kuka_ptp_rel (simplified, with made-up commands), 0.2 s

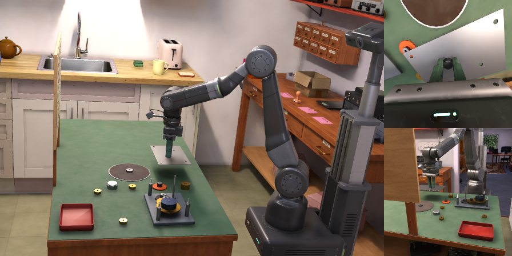R joints 22 29 85 1 66 -10, 479 -236 93, 0 1 -100, -22 -98 -1, 19. Torso joints 410. Base. Camera 733 1509 798, -18 -93 -32, -98 15 10

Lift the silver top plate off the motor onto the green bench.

PTP_REL {A1 3.37, A2 3.75, A3 -0.12, A4 0.01, A5 -3.62, A6 -3.39}
GRIP(7.5)
